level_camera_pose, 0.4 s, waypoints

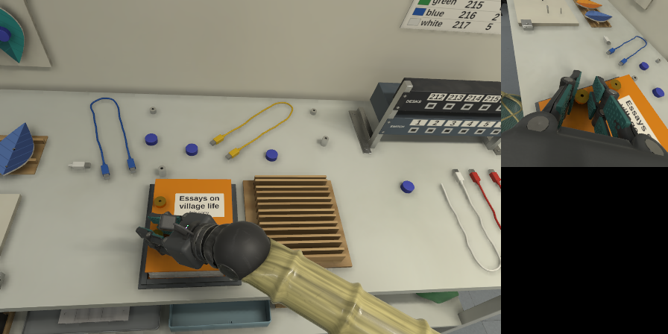R -116 633 303, -69 61 40, 50 0 86, 24. Camera 1522, 9 80 60, 99 -11 0
R471658326431561540550500586024

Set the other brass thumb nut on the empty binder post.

R471659326432562539550500586040
